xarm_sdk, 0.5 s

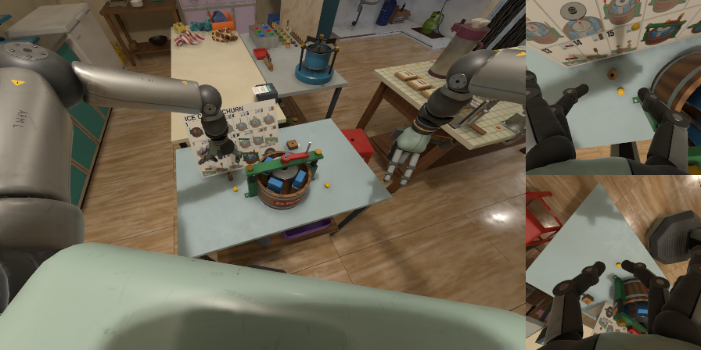R 579 -383 249, 0 0 -100, -98 20 0, 23, tips 0 -21 145, 23 102 129, 0 20 147, -23 101 131. L 567 231 157, 17 6 -98, 14 -99 -4, 74, tips 0 47 144, 23 -102 129, 0 -45 147, -23 -102 129. Base. Camera 126 10 736, 55 8 -83, 14 -99 0
right.set_servo_cartesian([578.5, -383.3, 249.0, -179.7, -0.2, -101.3])
right.set_gripper_position(158)
right.move_thumb(0.0, -21.3, 144.9)
right.move_index(23.0, 102.2, 128.9)
right.move_middle(0.0, 19.8, 146.5)
right.move_ring(-23.0, 101.0, 130.7)
left.set_servo_cartesian([567.1, 231.1, 156.9, -177.7, -10.3, 7.5])
left.set_gripper_position(497)
left.move_thumb(0.0, 46.6, 144.5)
left.move_index(23.0, -102.5, 129.1)
left.move_middle(0.0, -44.9, 146.5)
left.move_ring(-23.0, -102.4, 129.1)
base.move(0.0, 0.0, 0.0)

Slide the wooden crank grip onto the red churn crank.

right.set_servo_cartesian([578.8, -383.7, 248.7, -179.7, -0.2, -101.4])
right.set_gripper_position(163)
right.move_thumb(0.0, -21.8, 144.9)
right.move_index(23.0, 102.3, 128.8)
right.move_middle(0.0, 20.1, 146.6)
right.move_ring(-23.0, 103.5, 128.3)
left.set_servo_cartesian([566.1, 241.1, 86.3, -177.7, -11.5, 14.2])
left.set_gripper_position(499)
left.move_thumb(0.0, 47.0, 144.5)
left.move_index(23.0, -101.9, 129.5)
left.move_middle(0.0, -44.7, 146.4)
base.move(0.3, 0.0, 0.0)
